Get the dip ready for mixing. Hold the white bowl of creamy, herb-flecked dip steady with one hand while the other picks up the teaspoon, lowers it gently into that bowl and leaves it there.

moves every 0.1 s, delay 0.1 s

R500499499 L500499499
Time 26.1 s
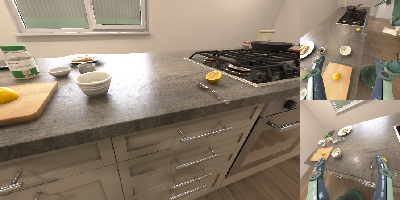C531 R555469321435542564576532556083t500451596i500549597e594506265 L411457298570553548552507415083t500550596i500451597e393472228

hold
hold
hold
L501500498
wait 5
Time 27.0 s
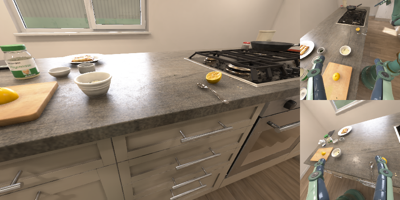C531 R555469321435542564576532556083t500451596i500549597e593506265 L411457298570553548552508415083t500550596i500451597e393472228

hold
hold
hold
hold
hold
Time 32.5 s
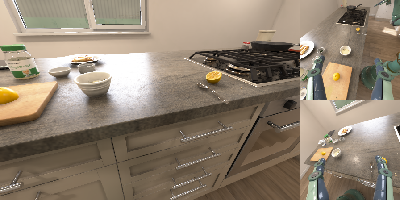C531 R555469321435542564576532556083t500451596i500549597e593506265 L411457298570553548552508415083t500550596i500451597e393472228

hold
hold
hold
hold
hold
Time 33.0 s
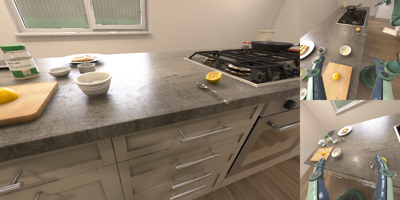C531 R555469321435542564576532556083t500451596i500549597e593506265 L411457298570553548552508415083t500550596i500451597e393472228

hold
hold
hold
hold
hold
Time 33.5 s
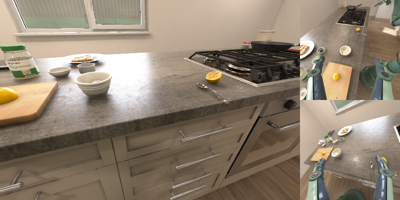C531 R555469321435542564576532556083t500451596i500549597e593506265 L411457298570553548552508415083t500550596i500451597e393472228

hold
hold
hold
hold
hold
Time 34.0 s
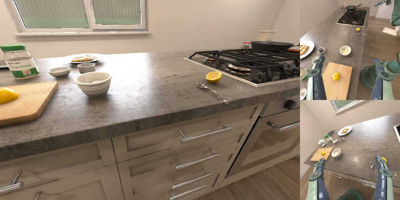C531 R555469321435542564576532556083t500451596i500549597e593506265 L411457298570553548552508415083t500550596i500451597e393472228

hold
hold
hold
hold
hold
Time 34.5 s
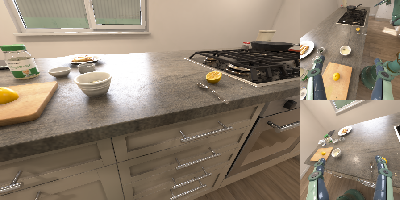C531 R555469321435542564576532556083t500451596i500549597e593506265 L411457298570553548552508415083t500550596i500451597e393472228

hold
hold
hold
hold
hold
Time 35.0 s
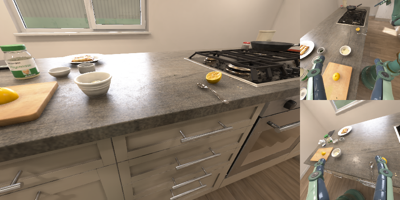C531 R555469321435542564576532556083t500451596i500549597e593506265 L411457298570553548552508415083t500550596i500451597e393472228

hold
hold
hold
hold
hold
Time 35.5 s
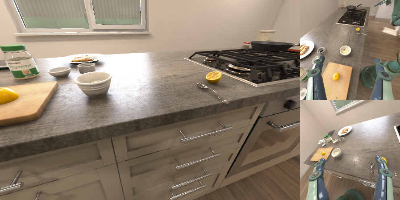C531 R555469321435542564576532556083t500451596i500549597e593506265 L411457298570553548552508415083t500550596i500451597e393472228

hold
hold
hold
hold
hold
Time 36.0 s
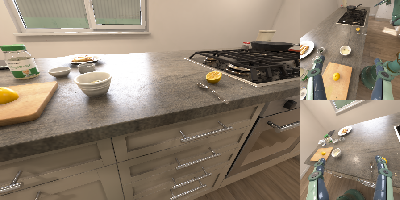C531 R555469321435542564576532556083t500451596i500549597e593506265 L411457298570553548552508415083t500550596i500451597e393472228

hold
hold
hold
hold
hold
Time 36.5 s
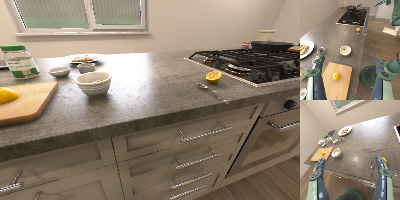C531 R555469321435542564576532556083t500451596i500549597e593506265 L411457298570553548552508415083t500550596i500451597e393472228

hold
hold
hold
hold
hold
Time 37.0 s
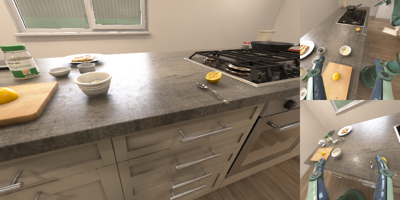C531 R555469321435542564576532556083t500451596i500549597e593506265 L411457298570553548552508415083t500550596i500451597e393472228

R501500499t500501500i500499500 L501499499t500499500i500501500
R500504502499500499500t500509500i500488500 L506502502501502503500t500490500i500512500
R499508506498501497500t500512500 L511507506502504506500t500488500i500512500
R498514510496502495500t500511499i500490499 L517513510502506508500t500489500i500511500
R497519512495502493500t500508499i500490499 L521518512503507511500t500492500i500510500
